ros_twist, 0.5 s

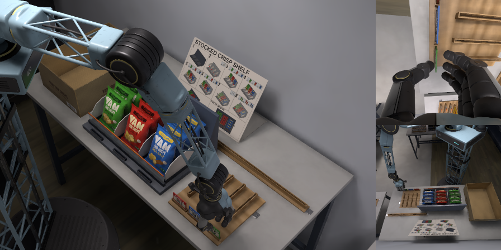R 751 -207 57, 6 8 -99, 66 75 11, 19, tips 0 -22 176, 30 20 178, 0 21 179, -30 20 178. Base. Camera 718 -1113 1472, -5 69 -72, 100 7 0

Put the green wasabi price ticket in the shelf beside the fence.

twist: {linear: {x: -0.001, y: -0.001, z: -0.023}, angular: {x: -0.02, y: 0.00, z: 0.00}}
gripper: {position: 0.016}
thumb: {thumb_x: 0.000, thumb_y: 0.006, thumb_z: 0.000}
index: {index_x: 0.000, index_y: -0.003, index_z: 0.000}
middle: {middle_x: 0.000, middle_y: -0.005, middle_z: 0.000}
ring: {ring_x: 0.000, ring_y: -0.006, ring_z: 0.000}
cmd_vel: {linear: {x: 0.000, y: 0.000}, angular: {z: 0.000}}
